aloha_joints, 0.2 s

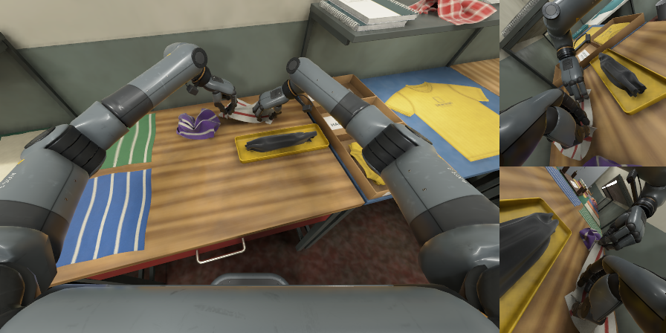R joints 64 28 -46 52 97 -64 -78, 718 -65 799, 25 10 -96, -7 99 9, 28, tips 16 25 123, 26 69 124, 6 69 124, -13 40 66. L joints 61 39 -47 74 87 -66 -33, 683 84 857, 1 0 -100, -36 93 0, 0, tips 18 -43 122, 24 -57 124, 6 -53 122, -14 -43 57. Torso joints 561. Base. Head 0 55. Camera 121 0 1305, 57 0 -82, 0 -100 0
[1.072, 0.678, -0.822, 1.290, 1.515, -1.157, -0.573, 0.00, 0.018, -0.043, 0.122, 0.024, -0.057, 0.124, 0.006, -0.053, 0.122, -0.014, -0.043, 0.057, 1.109, 0.490, -0.810, 0.910, 1.688, -1.112, -1.364, 0.30, 0.016, 0.025, 0.123, 0.026, 0.069, 0.124, 0.006, 0.069, 0.124, -0.013, 0.040, 0.066, 0.561, 0.000, 0.000, 0.000, -0.001, 0.959]

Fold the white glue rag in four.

[1.073, 0.678, -0.821, 1.289, 1.516, -1.158, -0.574, 0.00, 0.019, -0.057, 0.116, 0.023, -0.049, 0.121, 0.006, -0.050, 0.121, -0.013, -0.042, 0.057, 1.107, 0.486, -0.809, 0.903, 1.692, -1.112, -1.371, 0.07, 0.018, 0.041, 0.120, 0.025, 0.062, 0.123, 0.006, 0.062, 0.122, -0.013, 0.040, 0.064, 0.561, 0.000, 0.000, 0.000, -0.001, 0.959]
